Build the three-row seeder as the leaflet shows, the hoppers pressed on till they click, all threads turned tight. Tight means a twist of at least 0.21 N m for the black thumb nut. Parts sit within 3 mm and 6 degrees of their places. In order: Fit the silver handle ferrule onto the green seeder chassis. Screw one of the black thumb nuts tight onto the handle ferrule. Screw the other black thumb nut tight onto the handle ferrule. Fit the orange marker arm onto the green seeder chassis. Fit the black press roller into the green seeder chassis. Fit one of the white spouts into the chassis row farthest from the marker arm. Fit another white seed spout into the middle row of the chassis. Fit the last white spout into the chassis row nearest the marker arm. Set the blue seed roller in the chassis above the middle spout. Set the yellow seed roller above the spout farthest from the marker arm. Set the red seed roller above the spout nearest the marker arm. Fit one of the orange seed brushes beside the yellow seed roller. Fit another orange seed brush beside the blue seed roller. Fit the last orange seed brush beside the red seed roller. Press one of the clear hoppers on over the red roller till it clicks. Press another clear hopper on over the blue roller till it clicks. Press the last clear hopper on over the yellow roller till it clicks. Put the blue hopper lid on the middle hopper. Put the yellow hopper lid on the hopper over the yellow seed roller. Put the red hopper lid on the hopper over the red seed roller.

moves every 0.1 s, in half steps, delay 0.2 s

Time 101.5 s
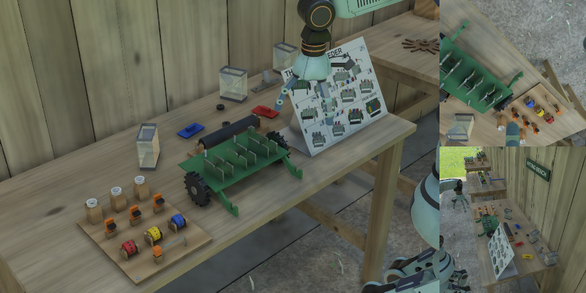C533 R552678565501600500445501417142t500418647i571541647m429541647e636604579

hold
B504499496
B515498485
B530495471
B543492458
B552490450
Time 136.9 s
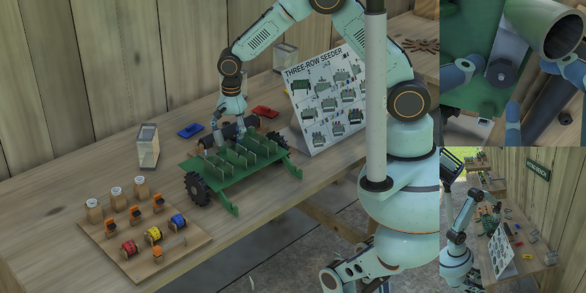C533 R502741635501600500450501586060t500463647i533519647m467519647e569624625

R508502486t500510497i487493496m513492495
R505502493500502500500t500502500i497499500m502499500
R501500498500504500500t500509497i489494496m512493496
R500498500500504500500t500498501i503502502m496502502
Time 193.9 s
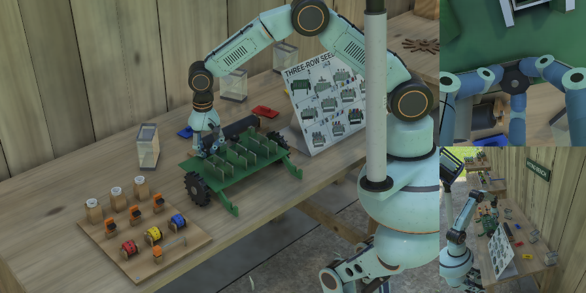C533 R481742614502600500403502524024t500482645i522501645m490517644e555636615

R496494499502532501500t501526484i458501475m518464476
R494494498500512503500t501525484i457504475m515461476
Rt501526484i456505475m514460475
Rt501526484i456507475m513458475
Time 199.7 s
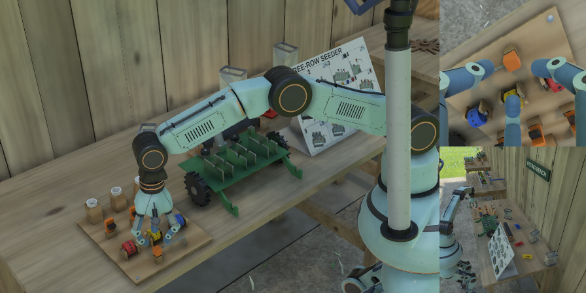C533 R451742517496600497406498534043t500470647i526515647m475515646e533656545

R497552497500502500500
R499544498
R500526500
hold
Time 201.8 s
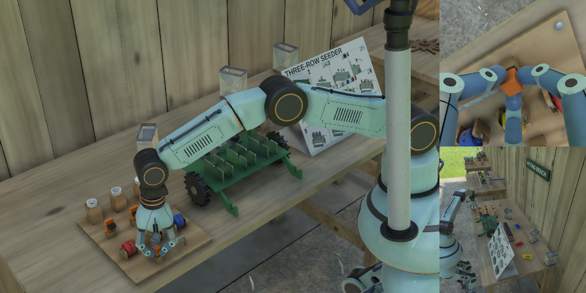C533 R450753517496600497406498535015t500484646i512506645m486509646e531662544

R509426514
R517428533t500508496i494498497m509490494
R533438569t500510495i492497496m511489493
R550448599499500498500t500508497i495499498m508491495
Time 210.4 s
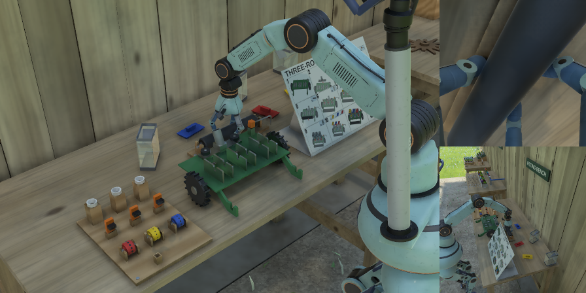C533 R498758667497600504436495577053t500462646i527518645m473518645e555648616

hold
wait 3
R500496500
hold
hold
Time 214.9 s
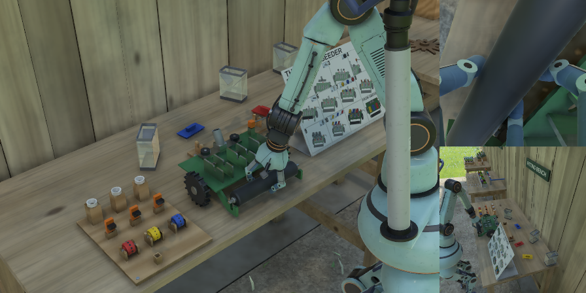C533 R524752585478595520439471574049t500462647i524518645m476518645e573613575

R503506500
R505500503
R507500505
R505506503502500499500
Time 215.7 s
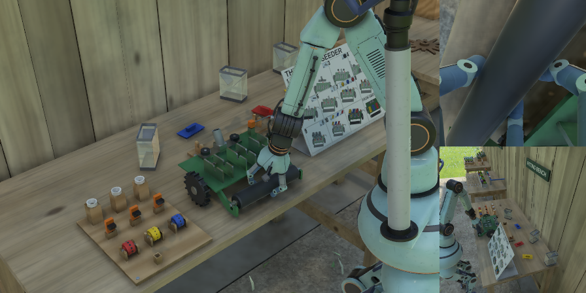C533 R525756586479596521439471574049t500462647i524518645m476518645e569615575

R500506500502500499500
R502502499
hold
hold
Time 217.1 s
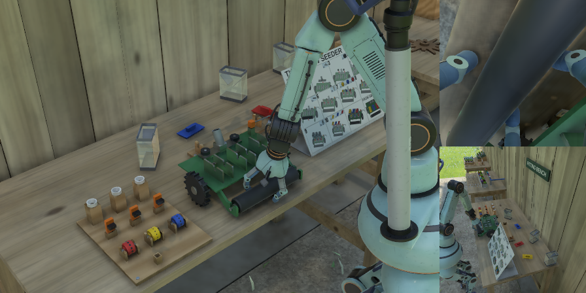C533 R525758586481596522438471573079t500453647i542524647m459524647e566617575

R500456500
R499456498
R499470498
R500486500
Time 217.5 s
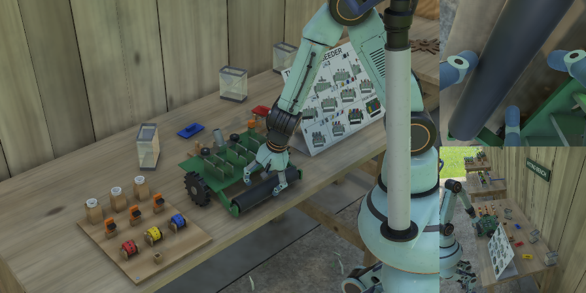C533 R525750586481596522438471573079t500453647i541523647m459523646e575612574

hold
hold
Rt500509500i494497500m506497500
Rt500503502m505497500
Rt500505501i494497500m505497500
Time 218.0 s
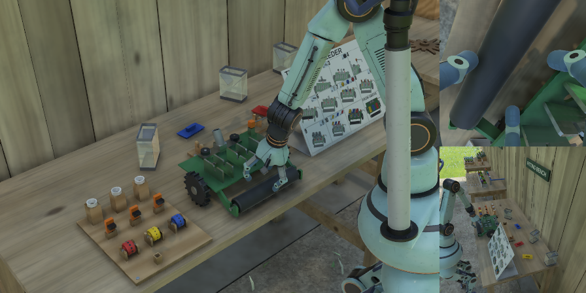C533 R525748586481596522438471573078t500453647i541523647m459523646e576611574

Rt500513497i495497500m505497500
Rt500513497i495497500m505497500
Rt500513496i495497500m505497500
Rt500513495i495497500m505497500
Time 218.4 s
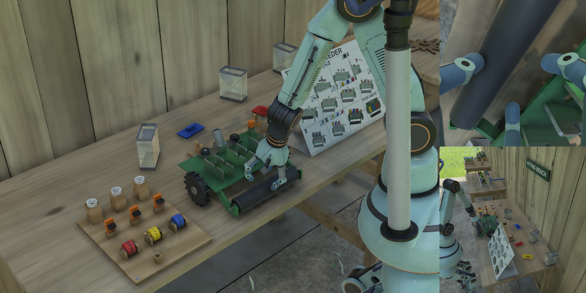C533 R525748586481596522438471573060t500465646i534520647m465520647e576611574

Rt500512495m505498500
Rt500512494
Rt500511494m502499500
Rt500509496
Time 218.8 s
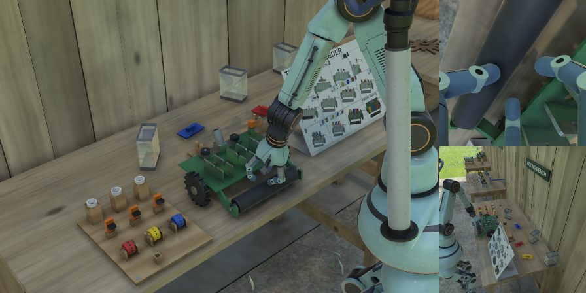C533 R525748586481596522438471573041t500481641i529517647m471517647e576611574

Rt500508497
Rt500507498
Rt500507497
Rt500507497
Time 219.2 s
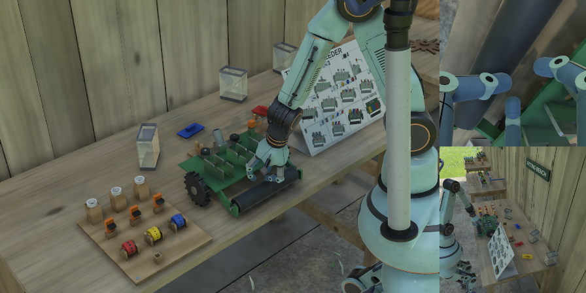C533 R525748586481596522438471573032t500492635i528516647m472516647e576611574

Rt500507497
Rt500506497
R498494501t500508496
R498458501503500500500t500508495
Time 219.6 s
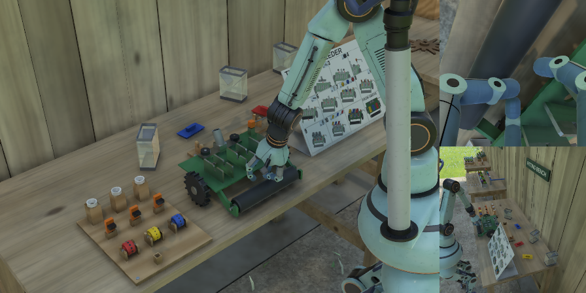C533 R525748586481596522438471573028t500501632i528516647m472516647e576611574

R498422501t500509490
R500414500t500509493
R500424500t500509492
R499456498t500508492
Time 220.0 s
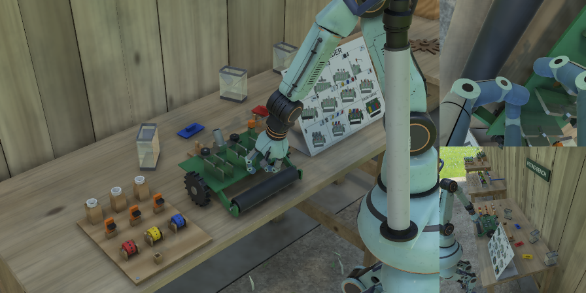C533 R525736586481595523438470573035t500512624i528516647m472516647e589606573

Rt500508492
R498500501t500507491
Rt500506492
hold
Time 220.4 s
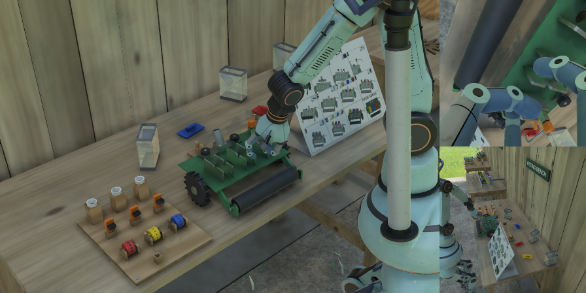C533 R525729586481596523438471573042t500522614i528516647m472516647e594605572

Rt500502496 B501503497
Rt500501497 B502509491
Rt500501497 B502516484
R496500495500500500500t500501497 B503522478
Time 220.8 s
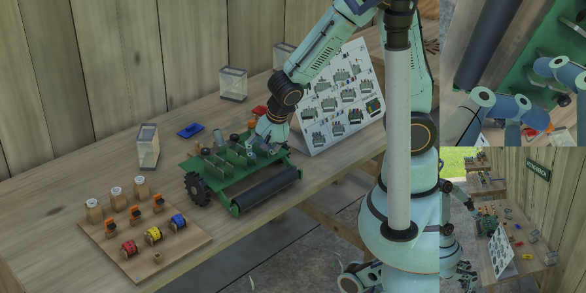C533 R524729586481596523439471574045t500527606i528516647m472516647e593605571

Rt500501497 B504527474
B505530470
R497502500 B506532468
B506533467
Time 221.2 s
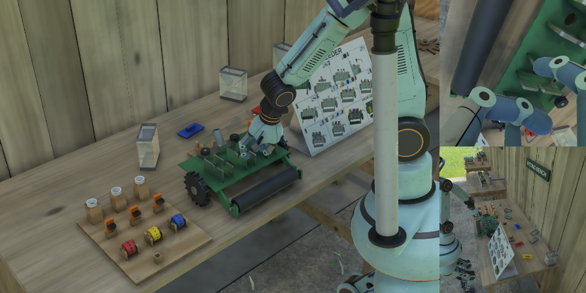C533 R518728584483596524444471578046t500528603i528516647m472516647e586605564

B506534467
B506532468
B505528471
B504525475
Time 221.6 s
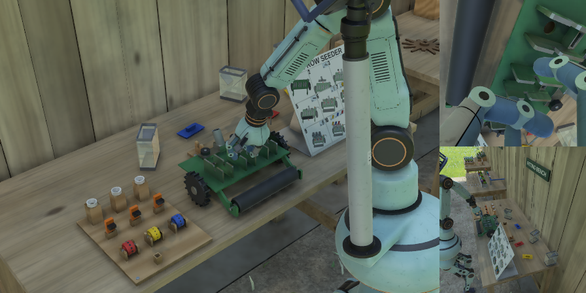C533 R509729583485596526452471583046t500528602i528516647m472516647e574605557

B503520480
B502514486
B501508492
hold
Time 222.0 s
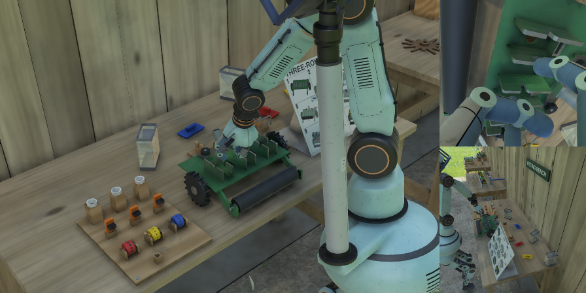C533 R503729583487596527458471586046t500529602i528516647m472516647e567605553

hold
hold
hold
hold
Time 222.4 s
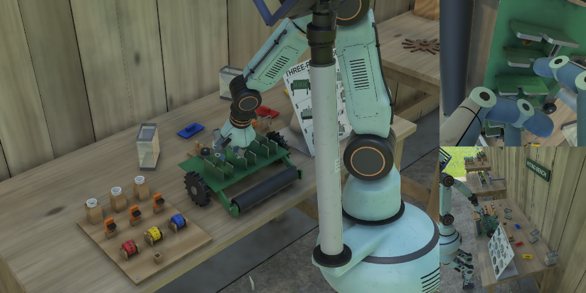C533 R503729583487596527459471586046t500528602i528516647m472516647e567605552

R463498500497518500500
R423496501496540502500
R393498502496554502500
R380502500496560502500
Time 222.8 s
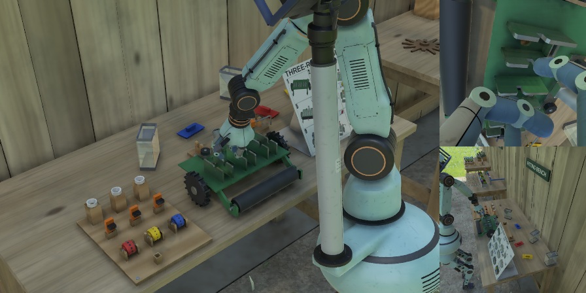C533 R498728583490596527468472590046t500529602i528516647m472516647e560607554

R375510499496564502500
R377518500498564503500
R377522503501562506500
R376522502504562505500
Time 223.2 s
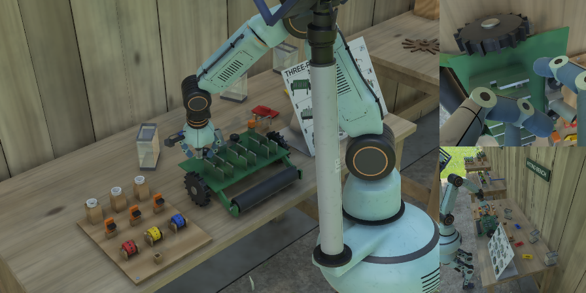C533 R468730584503597526519474595046t500528602i528516647m472516647e535618557

R377520503505562503500
R380520503507560505500
R397518503507550505500
R424514503507538505500
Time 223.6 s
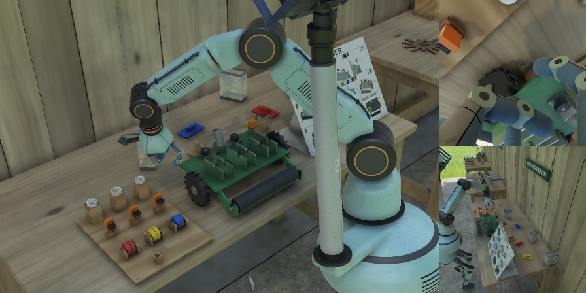C533 R445734584513596525556472578046t500529602i528516647m472516647e512641557

R460506504505520503500
R487500501
R497498500
hold
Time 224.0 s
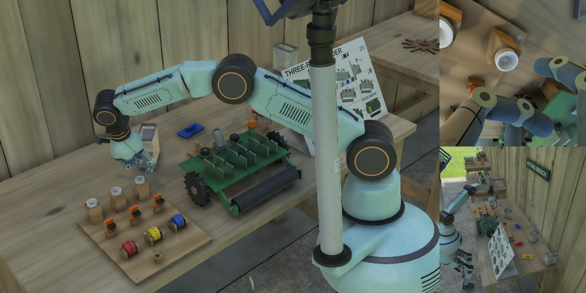C533 R431736585517595525573470561046t500529602i528516647m472516647e503654556

R499504502
R495522497500504500500
R490542493500506500500
R490550493
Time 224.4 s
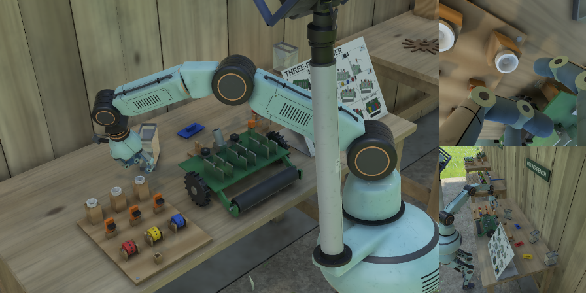C533 R431737585517595526574471561046t500528602i528516647m472516647e503655556

R497546498
R500526500
hold
hold
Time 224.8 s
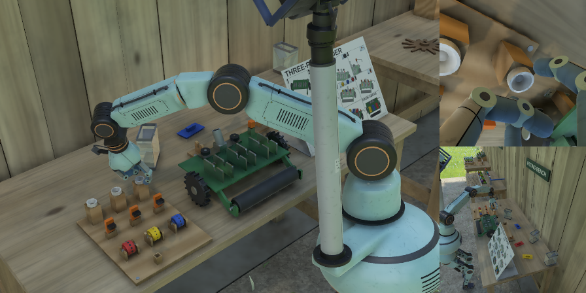C533 R430747583518595525575470559046t500529602i528516647m472516647e500661556

hold
Ri496497500m503498501
Ri496498501
Ri496498501m504498501
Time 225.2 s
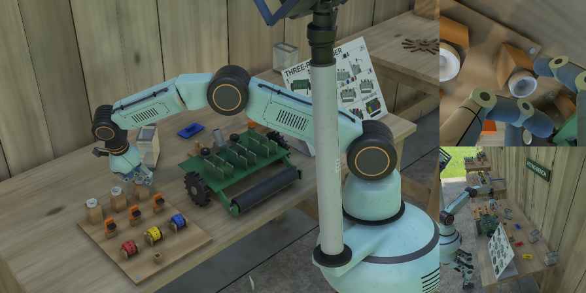C533 R430747583517595525575471560045t500528602i527516647m473516647e500661556

Ri495497500m505497500
Ri494497499m506497499
Ri495497499m505497499
Ri496497499m506496498
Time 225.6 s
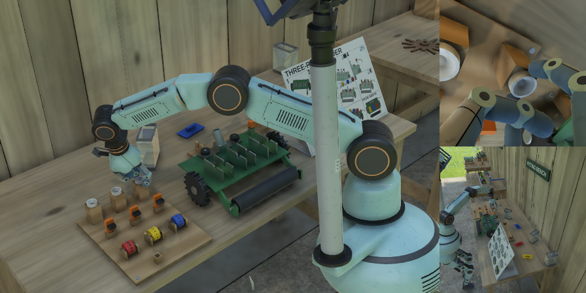C533 R430747583517595525575471560037t500529602i521512647m478513648e500661556

Ri494496498m507496498
Ri493497498
Rm508497498
Ri492498498m508497497
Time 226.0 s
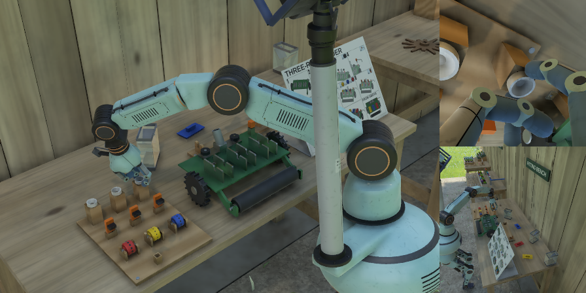C533 R430747584517595525575471560035t500529602i521511647m479511647e500661556

Ri491499497m509497497
R500494500i490499497m509498497
R500460500i489500496m510498496
R500424500
R503410500m510499497
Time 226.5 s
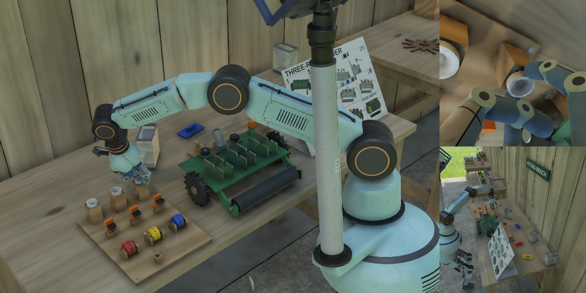C533 R430743584517595525575471560033t500528602i520511647m480511647e501659556

R510412500m510500497
R540430502
R578452504
R609464506
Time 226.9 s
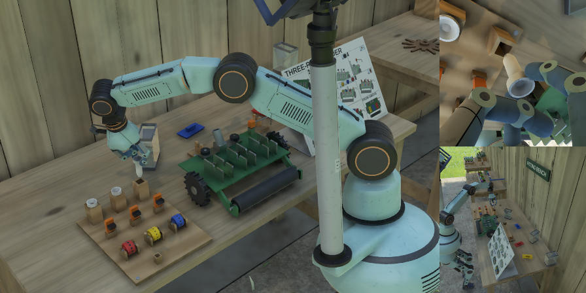C533 R434725584517595525575471560034t500529602i519512647m480511647e507647556

R627470507
R631474510
R631476510
R630476507500500497500
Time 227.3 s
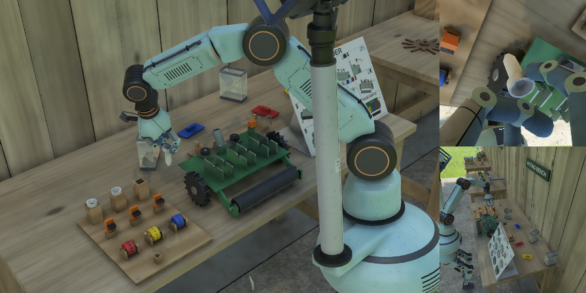C533 R460719585516595525575471560034t500528602i519512647m480511647e528624557

R625482508
R594510506
R558540505
R526564501
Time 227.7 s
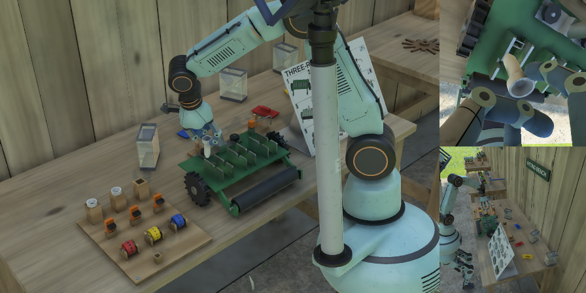C533 R488718586517595525575471560034t500529602i519512647m480511647e547611556

R507570500
R502546501
hold
R500500500
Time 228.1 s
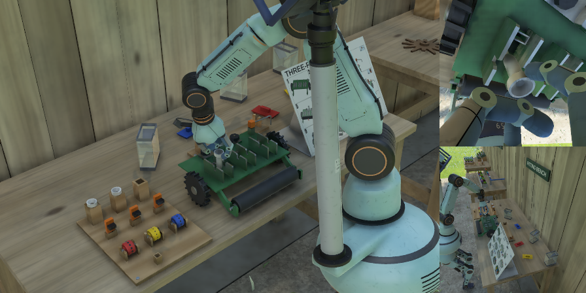C533 R490729587518595525574470560034t500528602i519512647m480511647e543614557

hold
R498500499498500499500
R500502497494500498500
R502504497491502496500
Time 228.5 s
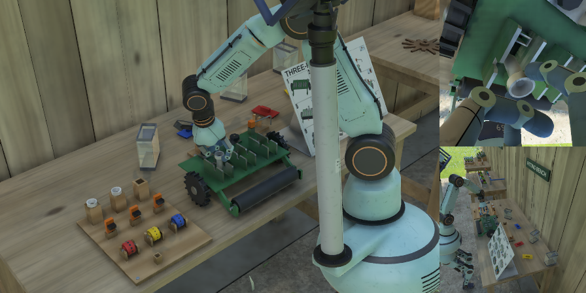C533 R490729587518595525574470560034t500529602i519512647m480511647e543614557

R501506498
R500508500
R500514500
R503522500
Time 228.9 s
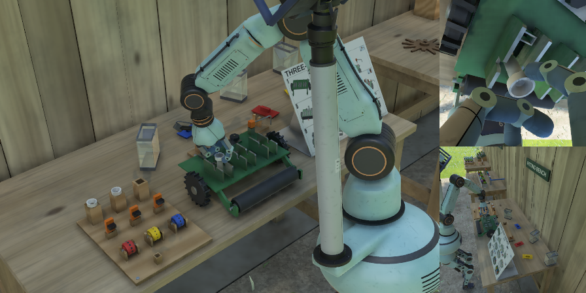C533 R490731586520596521574472561034t500529602i519512647m480511647e542615558

R502534501
R500542500
R498544499
R500540500
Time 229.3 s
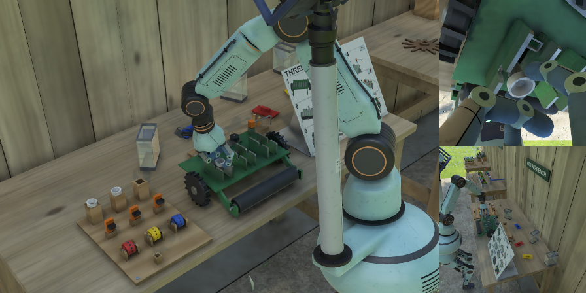C533 R490738586520596521574471561034t500528602i519512647m480511647e538617559

R500524500
hold
Ri495499498m509499497
hold
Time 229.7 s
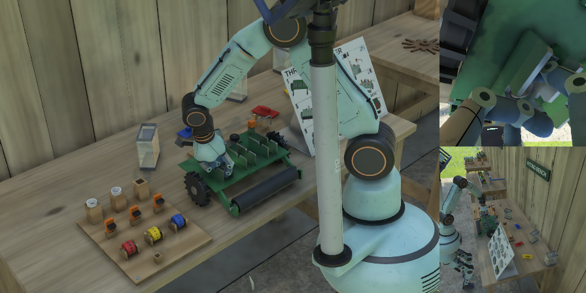C533 R490743586520596521574471561034t500529602i519512647m479511647e535620560

Ri504502499m496503500
Rm497502499
Rm497502499
Ri505503500m496502499
Ri507503501m496503500
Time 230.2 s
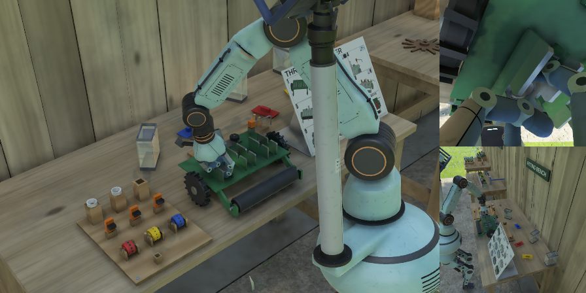C533 R490743586520596521574471561037t500528602i520514645m476513647e535620560

Ri509504502m497502501
Ri509503502
Ri510502502m500500501
Ri510502502
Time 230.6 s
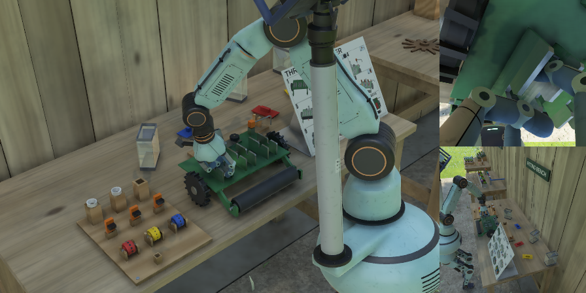C533 R490743586520596521574471560042t500529602i522515645m473516647e535619560

hold
Ri510501502
hold
Ri510501502
R498494503
R498462503
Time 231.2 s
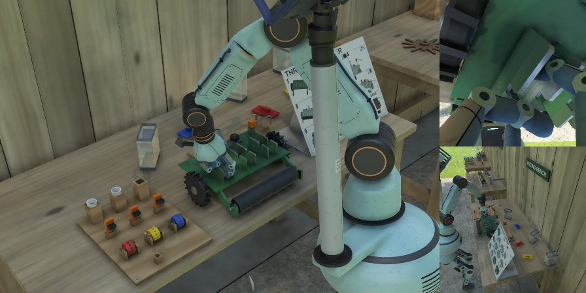C533 R490743586520596521574471560042t500529602i523514645m473515647e535619560

R494430501497496500500i510503502
R474428491496484502500i504503502
R447448482494470501500i498501500m500500499
R412478472493454503500i496500499m499500499
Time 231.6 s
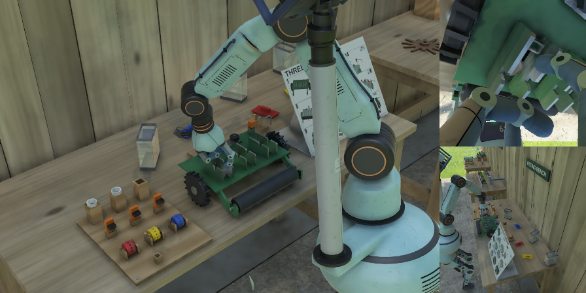C533 R488731585518596520571473565048t500529602i533517647m473515647e541615558

R388502464491440506500i496499499
R377512459493432507500m499501500
R377514459495432507500
R377516459497432508500
